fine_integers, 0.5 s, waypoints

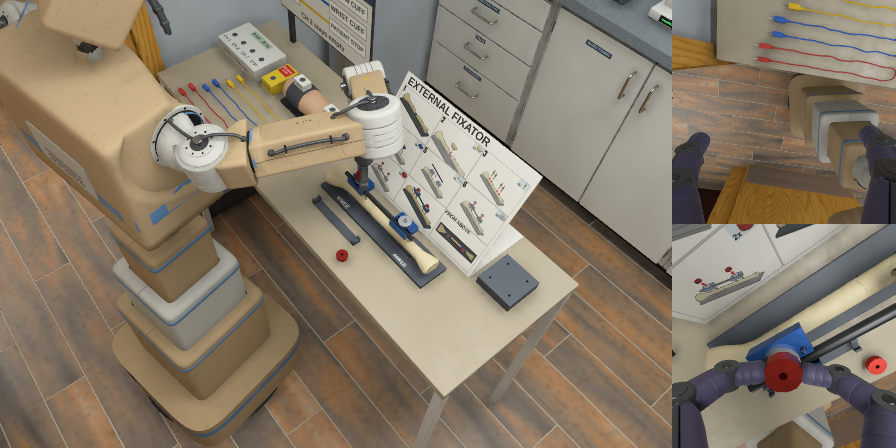R 385 -339 116, 0 0 -100, -72 -69 0, 22, tips 0 -20 129, 0 19 130. L 298 281 327, 0 0 -100, 0 -100 0, 126, tips 0 75 146, 0 -74 147. Base. Camera -338 -888 1215, 43 38 -82, 66 -76 0
38519,-33908,11555,-28872,12313,55,2246,0,-2042,12918,0,1864,12975,29846,28141,32670,-31402,-4,40,12610,0,7456,14602,0,-7407,14654,0,0,0

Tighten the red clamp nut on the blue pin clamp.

38670,-33800,11597,-18179,25644,16,785,0,-653,12193,0,-280,11802,29844,28138,32666,-31406,-3,45,12610,0,7456,14601,0,-7407,14654,9,17,-1
